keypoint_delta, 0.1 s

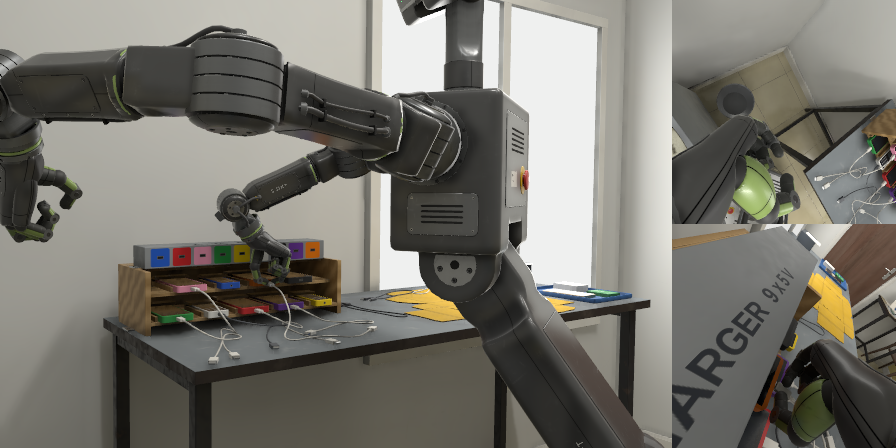R -152 219 1522, 0 100 3, 83 -1 56, 1, tips 19 35 107, 18 57 108, 7 45 63, -10 43 56, -22 42 51. L -373 37 890, 42 42 80, 64 -77 7, 12, tips 17 -28 106, 17 -66 107, 6 -43 74, -10 -40 66, -22 -39 60. Base. Camera 303, 0 5 100, 100 -1 0

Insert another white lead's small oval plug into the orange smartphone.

R504500503498500497490501493t502520486i504482486m500499501r500500500l500500500 L500500501497503499503496500t500500500i500500500m500500500r500500500l501500499 B500500500
